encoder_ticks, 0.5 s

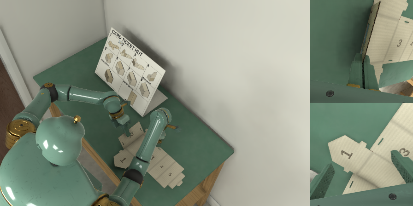R joints 52 -17 -9 81 64 -157 -46, 575 -62 85, 13 11 -99, -76 -63 -17, 100. L joints 75 37 -77 100 -114 77 -149, 488 68 54, -3 -50 -86, -6 -86 50, 1. Torso joints 274. Base. Camera -84 -545 1483, 46 36 -81, 66 -75 4
2638,1853,1949,2971,2776,266,1520,100,2900,2473,1167,3181,749,2923,350,1,274,0,0,2048

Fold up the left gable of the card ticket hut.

2728,1932,1918,2820,2934,369,1721,100,2899,2474,1167,3184,747,2922,352,0,274,0,0,2048
